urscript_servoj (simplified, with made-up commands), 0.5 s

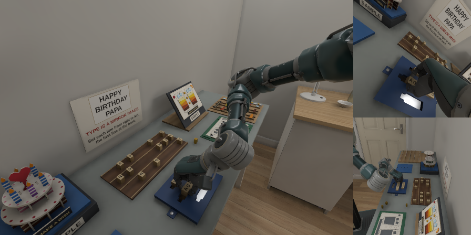R joints 52 42 -95 124 12 -91 107, 409 -81 831, 1 1 -100, 95 -30 1, 11, tips 15 30 124, 15 65 125, 7 46 63, -10 43 56, -22 41 51. Torso joints 750. Base. Camera 344 265 1284, 24 -84 -49, -96 -28 1
servoj([0.9060, 0.7336, -1.6661, 2.1671, 0.2154, -1.5896, 1.8623])
rq_move(227)
set_thumb([0.015, 0.030, 0.124])
set_index([0.015, 0.065, 0.125])
set_middle([0.007, 0.046, 0.063])
set_ring([-0.010, 0.043, 0.056])
set_little([-0.022, 0.041, 0.051])
set_torso([0.750])
set_base([0.000, 0.000, 0.0000])

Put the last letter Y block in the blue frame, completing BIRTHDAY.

servoj([0.9465, 0.7453, -1.6622, 2.2123, 0.2577, -1.6223, 1.8601])
rq_move(195)
set_thumb([0.015, 0.022, 0.124])
set_index([0.015, 0.073, 0.125])
set_middle([0.007, 0.044, 0.071])
set_ring([-0.010, 0.041, 0.064])
set_little([-0.022, 0.040, 0.056])
set_base([0.000, 0.000, 0.0001])
